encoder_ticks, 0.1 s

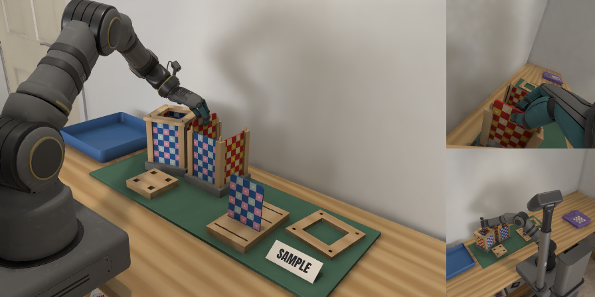R joints -19 46 14 76 117 -77 -23, 587 104 180, 47 -12 -87, -7 -99 10, 0, tips 14 33 104, 18 44 105, 4 45 106. Torso joints 574. Base. Camera -167 -582 559, 71 58 -41, 64 -77 3
1835,2568,2208,2909,3382,1167,1786,0,14,33,104,18,44,105,4,45,106,574,0,0,2048

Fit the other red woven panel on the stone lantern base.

1834,2594,2203,2915,3372,1186,1812,0,15,42,101,17,38,104,4,42,104,574,0,0,2048
